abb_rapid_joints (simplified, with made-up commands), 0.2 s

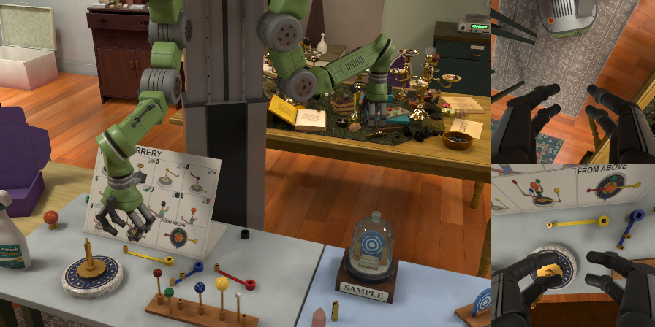R joints 23 -26 54 62 35 -112 -41, 385 -334 116, -4 -1 -100, 58 81 -3, 36, tips 18 -26 131, 18 26 131, -18 25 131, -18 -25 131. L joints 102 -27 37 100 125 142 12, 22 480 195, 0 0 -100, -98 18 0, 40, tips 18 28 147, 18 -28 147, -18 -28 147, -18 28 146. Torso joints 823. Base. Camera 1447 -259 847, -87 19 -46, 21 98 0
T_ROB_R: MoveAbsJ [23.1,-25.8,53.8,62.1,35.3,-112.2,-41.0], v10, fine, tool0;
T_ROB_R: g_MoveTo 36.5;
T_ROB_R: Set_thumb [18.5,-26.5,130.7];
T_ROB_R: Set_index [18.4,26.0,130.8];
T_ROB_R: Set_middle [-18.4,24.6,130.9];
T_ROB_R: Set_ring [-18.4,-24.5,131.0];
T_ROB_L: MoveAbsJ [101.7,-27.0,37.2,99.7,124.7,141.9,12.3], v10, fine, tool0;
T_ROB_L: g_MoveTo 40.4;
T_ROB_L: Set_thumb [18.4,28.5,147.0];
T_ROB_L: Set_index [18.4,-28.0,146.9];
T_ROB_L: Set_middle [-18.4,-27.9,146.9];
T_ROB_L: Set_ring [-18.4,28.0,146.1];
Set_torso [823.1];
Set_base [0.0,0.0,0.0];

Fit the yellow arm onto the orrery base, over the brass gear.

T_ROB_R: MoveAbsJ [16.6,-27.1,50.7,62.2,30.3,-102.7,-30.4], v300, fine, tool0;
T_ROB_R: g_MoveTo 37.2;
T_ROB_R: Set_thumb [18.5,-27.0,131.2];
T_ROB_R: Set_index [18.4,26.5,131.1];
T_ROB_R: Set_middle [-18.4,25.7,131.0];
T_ROB_R: Set_ring [-18.4,-25.5,131.1];
T_ROB_L: g_MoveTo 40.3;
T_ROB_L: Set_index [18.4,-28.5,146.2];
T_ROB_L: Set_middle [-18.4,-28.5,146.2];
T_ROB_L: Set_ring [-18.4,28.3,146.2];
